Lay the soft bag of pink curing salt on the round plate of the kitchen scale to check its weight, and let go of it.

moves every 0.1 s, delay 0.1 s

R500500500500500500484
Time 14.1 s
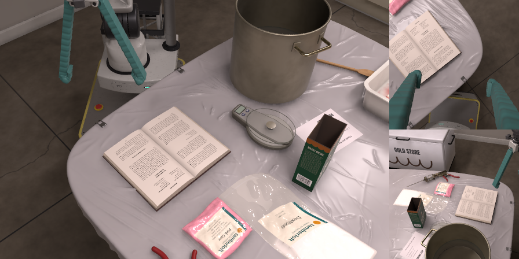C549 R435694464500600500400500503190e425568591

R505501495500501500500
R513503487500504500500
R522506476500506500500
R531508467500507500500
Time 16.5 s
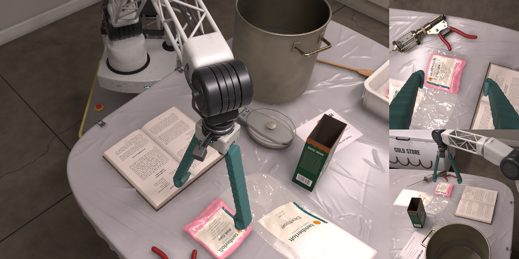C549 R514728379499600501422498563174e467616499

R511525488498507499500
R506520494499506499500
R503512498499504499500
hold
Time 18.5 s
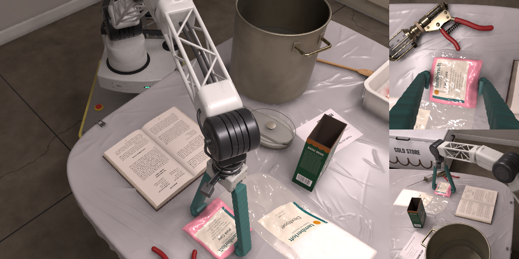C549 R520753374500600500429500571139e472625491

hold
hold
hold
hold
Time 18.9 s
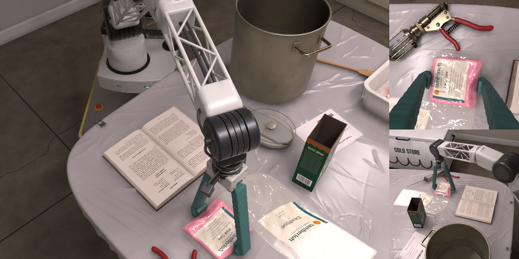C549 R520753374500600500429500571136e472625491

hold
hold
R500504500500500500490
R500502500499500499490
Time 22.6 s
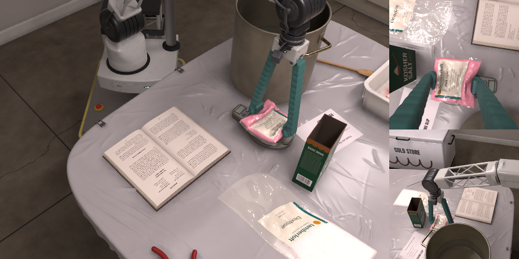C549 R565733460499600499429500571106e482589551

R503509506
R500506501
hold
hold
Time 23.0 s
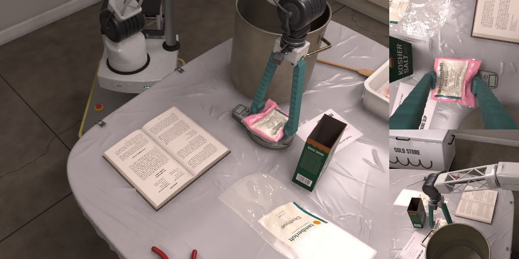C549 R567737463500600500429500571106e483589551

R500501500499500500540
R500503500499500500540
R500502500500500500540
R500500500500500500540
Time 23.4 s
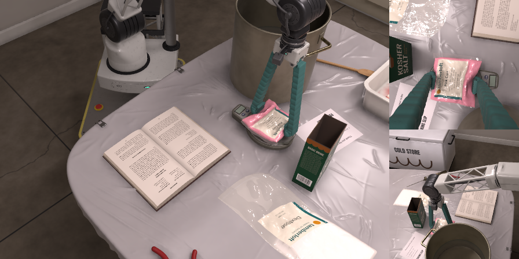C549 R567738464500600500429500571114e483589551

R500498500500500499540
R500498500500500500537
R499495500500500500500
R500490501
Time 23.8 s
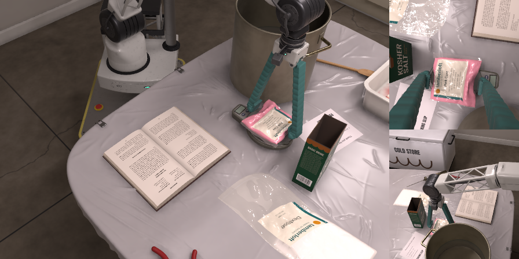C549 R567738463500600500429500571145e483589551

R499482500
R500475500
R499462500
R500452500
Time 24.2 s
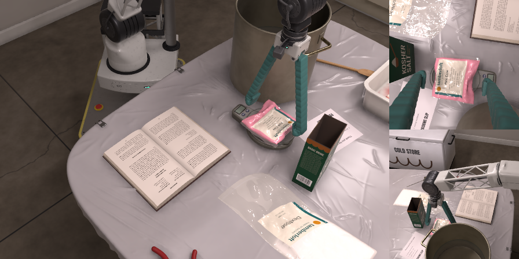C549 R567731463500600500429500571164e482588553

R500448500
R500450500
R499459501
R499472501
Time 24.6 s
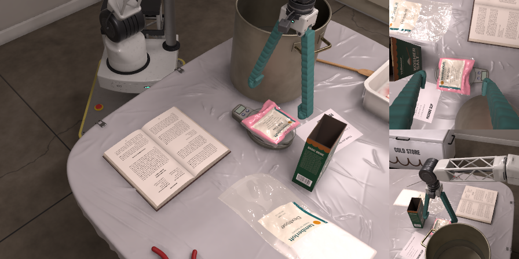C549 R567710463500600500429501571164e479586556

R500486500
hold
hold
hold
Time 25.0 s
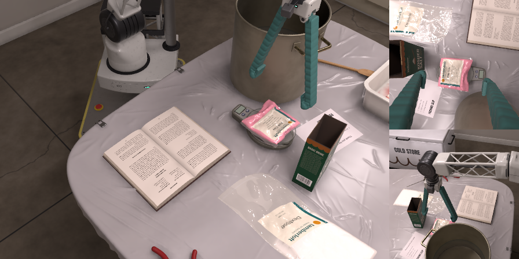C549 R567702464500600500429500571164e478585556

hold
hold
hold
hold
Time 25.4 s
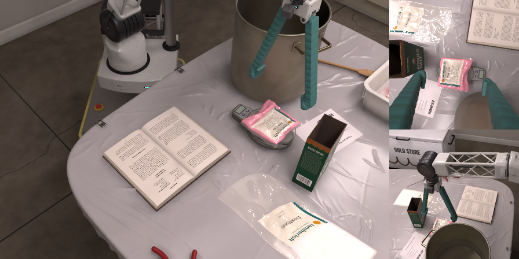C549 R567702463500600500429500571164e478586556

hold
hold
hold
hold
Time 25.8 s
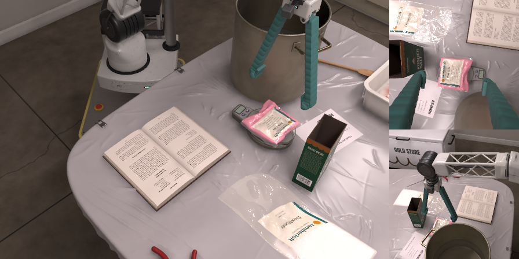C549 R567702463500600500429500571164e478586556

done
